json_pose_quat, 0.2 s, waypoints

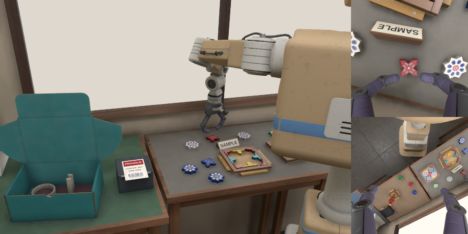R 343 -53 512, 0 0 -100, 0 100 0, 126, tips 0 -74 146, 0 74 147. L 396 495 42, 0 0 -100, -83 55 0, 36, tips 0 27 130, 0 -26 131. Base. Camera -889 173 732, 84 33 -43, 37 -93 1
{"right": {"position": [0.343, -0.053, 0.512], "rotation": [0.001, 0.000, -1.000, 0.001], "gripper": 0.126, "thumb": [0.000, -0.074, 0.146], "index": [0.000, 0.074, 0.147]}, "left": {"position": [0.396, 0.495, 0.042], "rotation": [0.002, -0.474, 0.881, -0.002], "gripper": 0.036, "thumb": [0.000, 0.027, 0.130], "index": [0.000, -0.026, 0.131]}, "base": [0.000, 0.000, 0.000]}

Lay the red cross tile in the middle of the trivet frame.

{"right": {"rotation": [0.000, 0.000, -1.000, 0.001]}, "left": {"position": [0.396, 0.494, 0.033], "thumb": [0.000, 0.028, 0.130]}}
